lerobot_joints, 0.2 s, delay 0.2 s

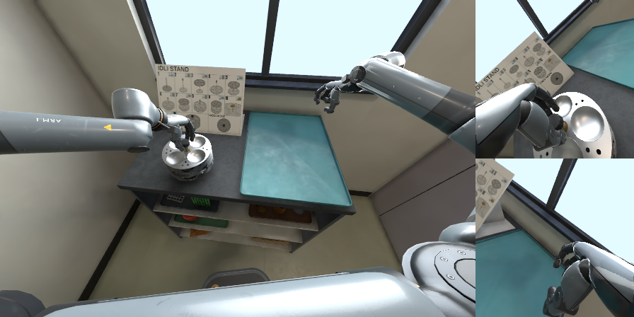R joints 57 81 -52 86 90 -53 18, 675 -405 178, -1 17 -99, 100 6 0, 22, tips 17 20 107, 26 73 109, 6 43 74, -13 40 67. L joints 108 81 -117 130 62 -37 62, 549 142 149, -1 0 -100, -92 40 1, 37, tips 17 -20 123, 26 -73 124, 6 -73 124, -13 -40 67. Torso joints 654. Base. Head -5 50. Camera 127 -7 544, 64 -6 -77, -9 -100 0
{"right_j1.pos": 56.7, "right_j2.pos": 81.2, "right_j3.pos": -52.0, "right_j4.pos": 86.5, "right_j5.pos": 90.4, "right_j6.pos": -53.0, "right_j7.pos": 18.5, "right_grip.pos": 23, "right_thumb_x.pos": 17.2, "right_thumb_y.pos": 19.5, "right_thumb_z.pos": 107.4, "right_index_x.pos": 26.3, "right_index_y.pos": 72.7, "right_index_z.pos": 109.4, "right_middle_x.pos": 5.6, "right_middle_y.pos": 43.4, "right_middle_z.pos": 74.5, "right_ring_x.pos": -13.1, "right_ring_y.pos": 40.2, "right_ring_z.pos": 66.7, "left_j1.pos": 108.1, "left_j2.pos": 80.9, "left_j3.pos": -116.5, "left_j4.pos": 129.5, "left_j5.pos": 61.6, "left_j6.pos": -36.9, "left_j7.pos": 62.4, "left_grip.pos": 39, "left_thumb_x.pos": 16.7, "left_thumb_y.pos": -19.6, "left_thumb_z.pos": 123.4, "left_index_x.pos": 25.9, "left_index_y.pos": -73.3, "left_index_z.pos": 124.4, "left_middle_x.pos": 5.6, "left_middle_y.pos": -73.3, "left_middle_z.pos": 124.3, "left_ring_x.pos": -13.1, "left_ring_y.pos": -40.2, "left_ring_z.pos": 66.6, "t1.pos": 653.9, "forward.pos": 0.0, "left.pos": 0.0, "turn_left.pos": 0.0, "pan.pos": -5.2, "tilt.pos": 50.0}

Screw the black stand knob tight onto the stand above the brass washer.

{"right_j1.pos": 56.6, "right_j2.pos": 81.2, "right_j3.pos": -52.0, "right_j4.pos": 86.4, "right_j5.pos": 90.3, "right_j6.pos": -52.8, "right_j7.pos": 18.5, "right_grip.pos": 23, "right_thumb_x.pos": 17.3, "right_thumb_y.pos": 19.8, "right_thumb_z.pos": 107.5, "right_index_x.pos": 26.0, "right_index_y.pos": 72.8, "right_index_z.pos": 109.3, "right_middle_x.pos": 5.6, "right_middle_y.pos": 43.7, "right_middle_z.pos": 74.1, "right_ring_x.pos": -13.2, "right_ring_y.pos": 40.0, "right_ring_z.pos": 66.6, "left_j1.pos": 107.6, "left_j2.pos": 69.2, "left_j3.pos": -111.9, "left_j4.pos": 129.4, "left_j5.pos": 59.4, "left_j6.pos": -69.8, "left_j7.pos": 113.5, "left_grip.pos": 38, "left_thumb_x.pos": 16.9, "left_thumb_y.pos": -20.1, "left_thumb_z.pos": 123.4, "left_index_x.pos": 25.7, "left_index_y.pos": -72.7, "left_index_z.pos": 124.3, "left_middle_x.pos": 5.6, "left_middle_y.pos": -73.0, "left_middle_z.pos": 124.3, "left_ring_x.pos": -13.1, "left_ring_y.pos": -40.2, "left_ring_z.pos": 66.7, "t1.pos": 654.9, "forward.pos": 0.0, "left.pos": 0.0, "turn_left.pos": 0.0, "pan.pos": -5.2, "tilt.pos": 50.0}
